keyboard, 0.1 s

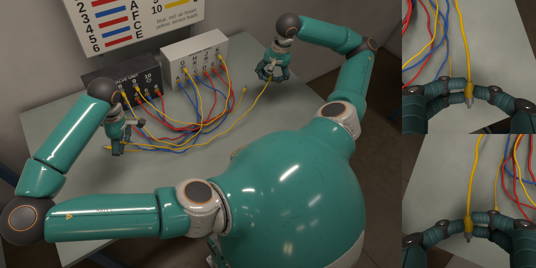R 280 696 720, 1 100 3, -91 0 42, 7, tips 0 -13 129, 12 10 130, -12 11 130. L -220 696 425, -2 100 1, -5 1 -100, 7, tips 0 13 129, 12 -11 131, -12 -11 130. Base. Camera 850, 2 83 56, 100 -3 0

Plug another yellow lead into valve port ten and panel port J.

R> a15 f1 w8 q4 x7 L> d4 f1 w20 e4 x7
